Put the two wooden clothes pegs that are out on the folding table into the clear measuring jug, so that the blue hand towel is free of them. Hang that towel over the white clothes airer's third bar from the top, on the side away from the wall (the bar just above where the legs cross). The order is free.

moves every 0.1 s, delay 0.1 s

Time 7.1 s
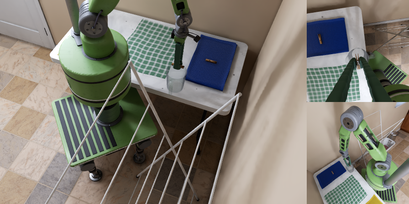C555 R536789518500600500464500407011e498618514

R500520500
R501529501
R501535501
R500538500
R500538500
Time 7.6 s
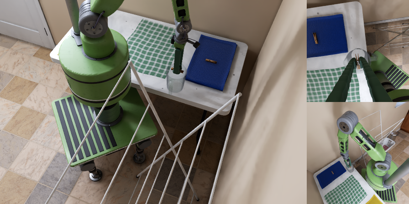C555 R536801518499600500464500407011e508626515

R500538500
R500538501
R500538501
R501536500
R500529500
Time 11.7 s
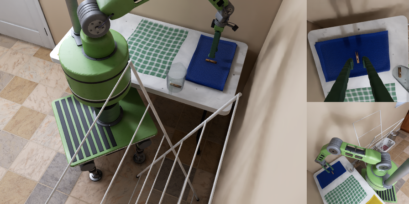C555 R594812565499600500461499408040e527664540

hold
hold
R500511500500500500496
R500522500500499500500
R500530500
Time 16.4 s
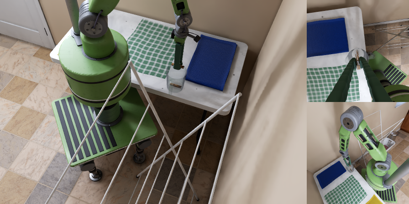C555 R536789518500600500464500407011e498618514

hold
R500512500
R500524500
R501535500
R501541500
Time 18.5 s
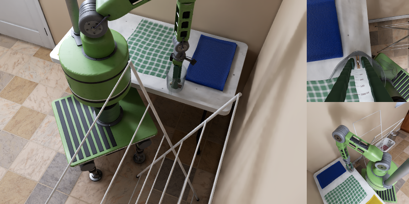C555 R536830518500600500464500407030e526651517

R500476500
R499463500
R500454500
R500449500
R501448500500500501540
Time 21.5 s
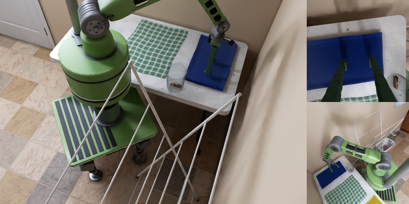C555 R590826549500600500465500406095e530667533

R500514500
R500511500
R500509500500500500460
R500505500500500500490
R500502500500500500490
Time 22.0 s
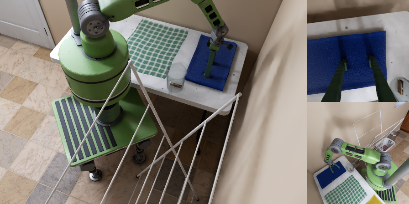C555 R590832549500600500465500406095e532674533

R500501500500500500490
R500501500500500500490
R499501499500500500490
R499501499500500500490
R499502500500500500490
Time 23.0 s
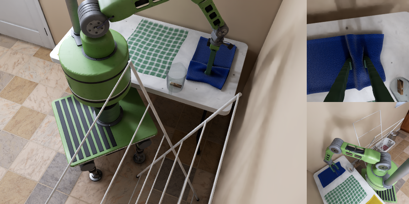C555 R590831549500600500465500406046e532673533

R499502500500500500490
R499503500500500500490
R499502499500500501490
R499502499500500501490
R499503500500500500490
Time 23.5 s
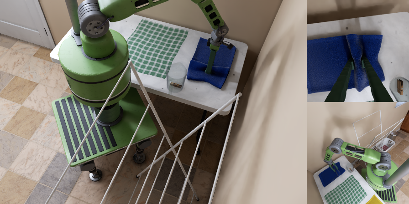C555 R590831549500600500465500406028e532673533

R499503500500500500490
R499503500500500500490
R499503499500500501490
R499503500499500501490
R499504500499500500490
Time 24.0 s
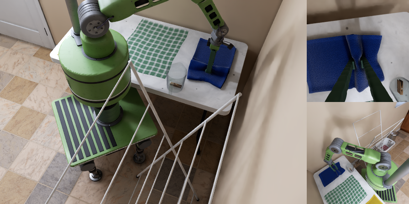C555 R590831549500600500465500406021e532673533

R499503500500500500500
hold
hold
hold
hold
hold
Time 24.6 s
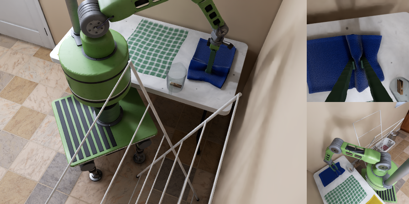C555 R590831549500600500465500406021e532673533

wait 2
R499493500
R499481500
R499470500
R499463499
R500459500
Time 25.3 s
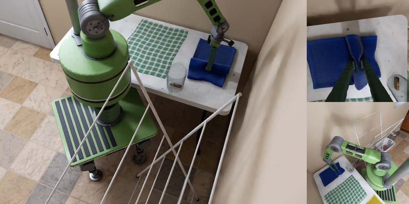C555 R590824549501600500465500406020e530666533

R500457500
R500452500
R500448500
R499446500
R500446500
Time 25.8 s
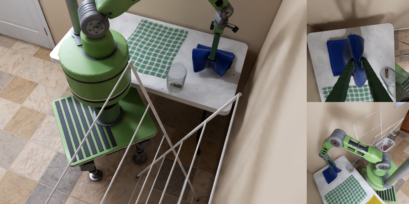C555 R590798549501600500465501406020e522648530

R499446500500502501500
R497447499500505501500
R494447497501507501500
R491447496501510501500
R488448495501513501500
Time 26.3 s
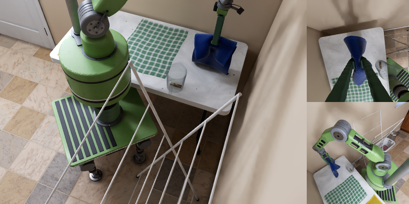C555 R588768548501600501459501409020e511631527

R485449494501515502500
R482451491501517502500
R480452489501518502500
R477455487501518503490
R474460486501519504500
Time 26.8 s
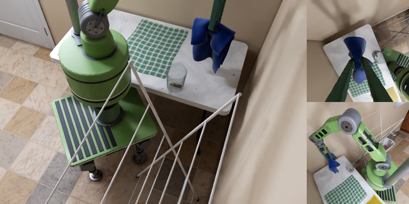C555 R580740544500600503435503424019e495616521

R473465484501519504500
R471468482501518504500
R469472481501518505500
R468475480501519506500
R467478478501519506500
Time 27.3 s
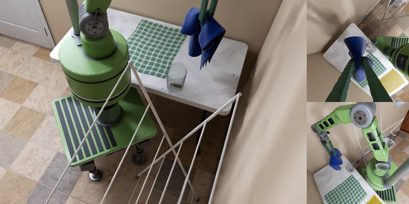C555 R564721535496600507413500451018e478606514

R466480478501518507500
R464482477501518507500
R465484476501518507500
R464485476502518507500
R463486475502518507500
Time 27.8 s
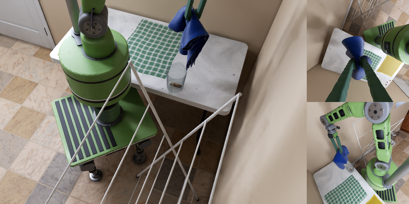C555 R545711522489599513402492483017e462600508

R462488474501518508500
R462489472501517508500
R461490470501517508500
R460490469501517508500
R459491468500517508500
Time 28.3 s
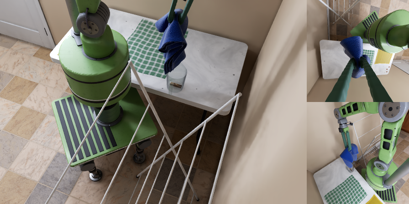C555 R523704507483596522403480515017e446597505

R459493466500517508500
R459494465499515508500
R460495465499514507500
R462496466498513507500
R465497469497511507500
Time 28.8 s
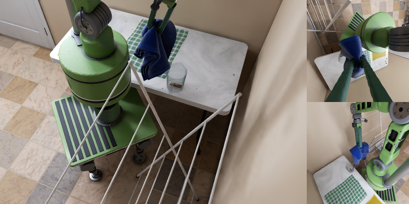C555 R501700489481593531415469543016e434596507

R475499475497508506500
R484499484498505504500
R492500491
hold
hold
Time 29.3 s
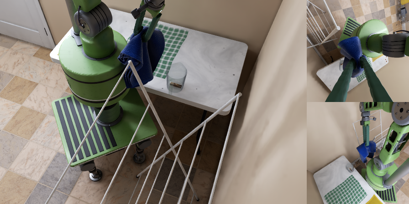C555 R488699478478593531424464554016e432596509

hold
hold
R500499500500502500500
hold
hold
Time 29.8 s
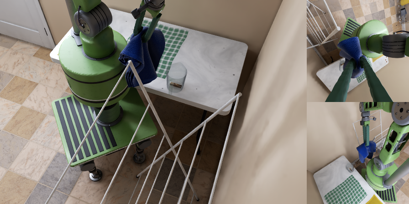C555 R489699478478593531424464555016e432596509

hold
hold
hold
hold
hold
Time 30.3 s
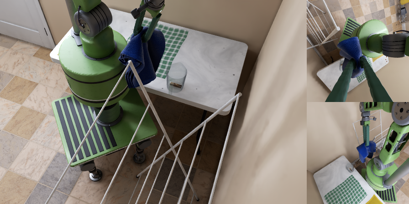C555 R489699478478593531425464555016e432596509

hold
hold
hold
hold
hold
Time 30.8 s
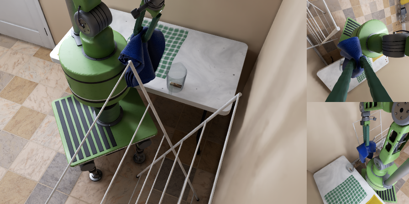C555 R489699478478593531425464555016e432596509

hold
hold
hold
hold
hold
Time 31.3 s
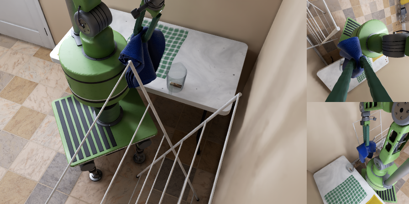C555 R489699478479593531425464555016e432596509

hold
hold
hold
hold
hold
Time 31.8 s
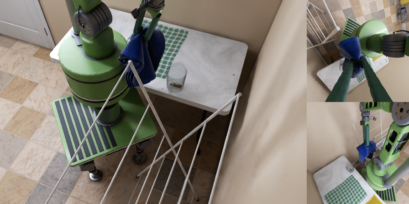C555 R489699478478593531425464555016e432596509

hold
hold
hold
hold
hold
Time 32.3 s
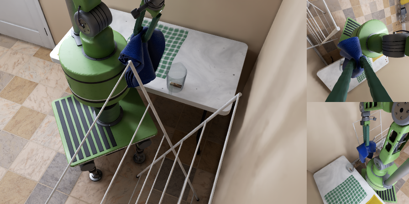C555 R489699478478593531425464555016e432596509

hold
hold
hold
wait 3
R493499493499503502500
R484499484499505503500
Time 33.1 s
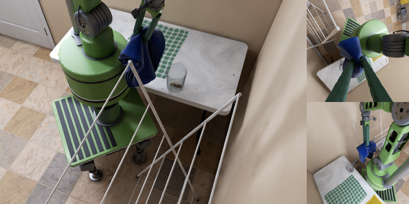C555 R488699478478593531425464555016e432596509

R474498474498507503500
R466498467497509505500
R462499464496510506500
R460501462495510506500
R458501463495509507500
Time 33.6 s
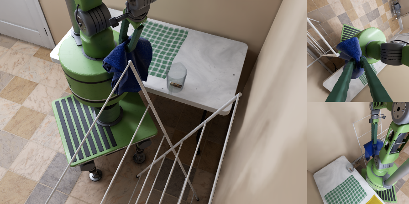C555 R471699462478592532437462568016e433596509

R457502464495509507500
R457504464495510507500
R457506465496511507500
R456508466496512506500
R457510466496513505500
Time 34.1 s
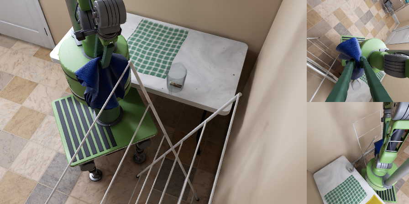C555 R448702442476592532456461581016e436596504

R459512466496515504500
R461515467497517503500
R466517469498518502500
R471519472498518501500
R478520476498518500500
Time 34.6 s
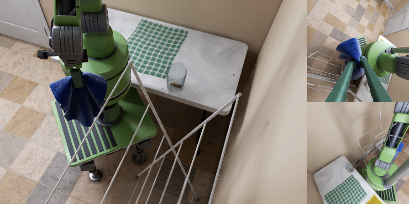C555 R427710425485592536484462591016e436598488

R483520479499519499500
R488521481499519498500
R491521482500519497500
R494520484500519497500
R496521485500519497500
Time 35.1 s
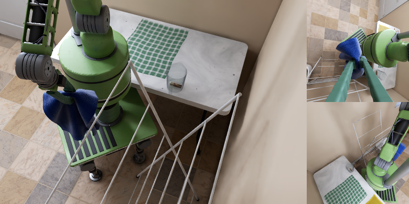C555 R419721414503592539515461591016e430603470

R499521486501519496500
R501520487502519495500
R502520486502519495500
R503520487502519495500
R504520487502518495500
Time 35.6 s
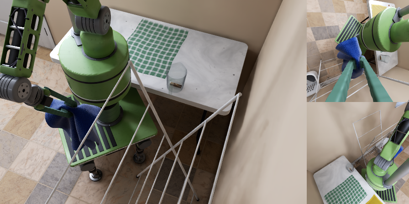C555 R419733407525589537542455579016e422610457

R505520487502518495500
R506520487502518494500
R506519486502518494500
R506519486502519494500
R507519486503519493500
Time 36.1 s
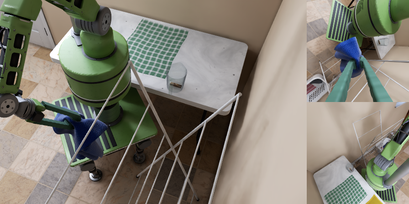C555 R422744399546584530560446560016e413617448

R508518486503518493500
R508518485503518493500
R509518484503518492500
R509518483502518492500
R510518483502518492500
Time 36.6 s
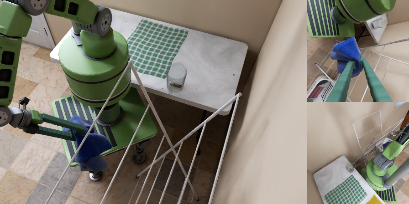C555 R427755390565574516567434534016e404626441

R510518483503518492500
R511519482503518492500
R512519480502518492500
R513519479502518492500
R515519477503518493500
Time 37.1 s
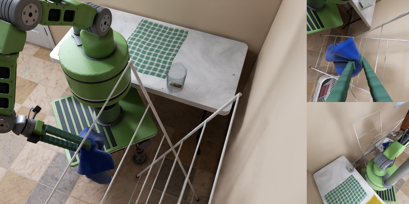C555 R433766380578563496563423509016e396635435

R519520475503518493500
R523521473503518493500
R528522472503517494500
R533521471502515496500
R531516477501510498500
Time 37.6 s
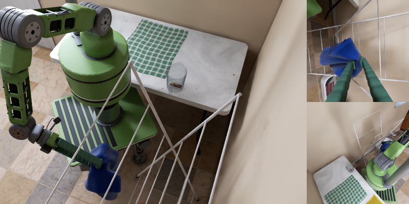C555 R446778365580554474552416486016e396646427

R525511485501506499500
R514504492
hold
hold
hold
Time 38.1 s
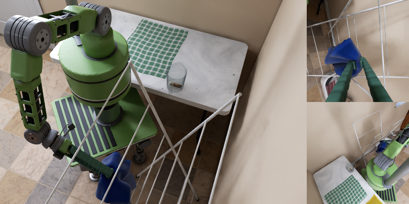C555 R454782359579553469550415481016e403649421

hold
R500500500501500499500
hold
hold
hold
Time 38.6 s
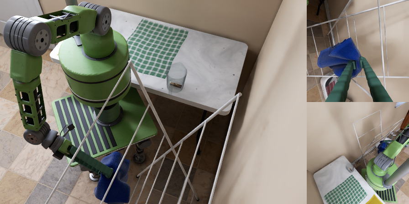C555 R454782359579553469549415481016e403650421

hold
hold
hold
hold
hold
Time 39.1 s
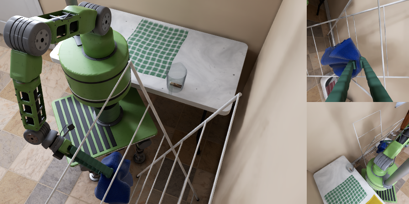C555 R454782359579553469549415481016e403650421

hold
hold
hold
hold
hold
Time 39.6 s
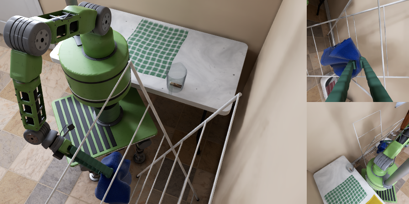C555 R454782359579553469549415481016e403650421

hold
hold
hold
hold
hold
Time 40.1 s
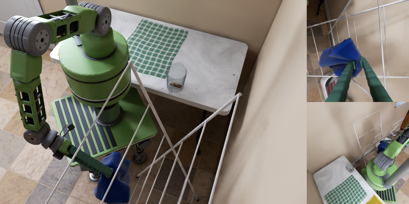C555 R454782359579553469549415481016e403650421

hold
hold
R509502497
R519504493501501501500
R527506490501501502500
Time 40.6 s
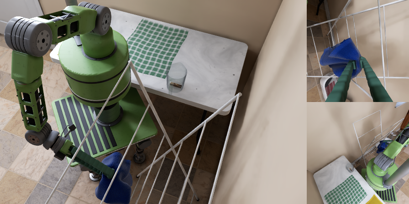C555 R457783358579553469549415481016e404650421

R530506489501501502500
R529510489502501503500
R528513489502501504500
R523515491502501505500
R517517493502501506500
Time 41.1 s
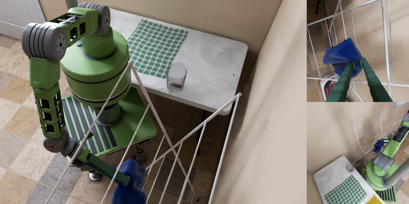C555 R473788352575559471554419478015e417651416

R513520495502500507500
R512522496503500507500
R511522496503501507500
R511522496503501507500
R513518495502500505500
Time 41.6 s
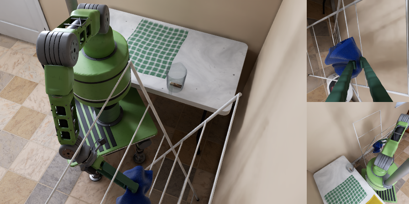C555 R480800350568569474564427474015e426655413

R514513494
R516508494499501500500
R517505494498501498500
R518504493498500497500
R518505492498500496500
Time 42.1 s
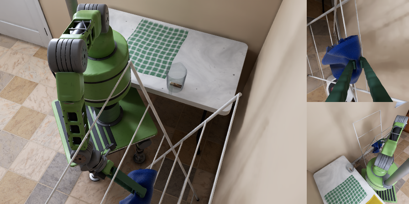C555 R489805346567570474565428474015e433660410

R517505493498500496500
R516504494
R510503496499500498500
hold
R500500500
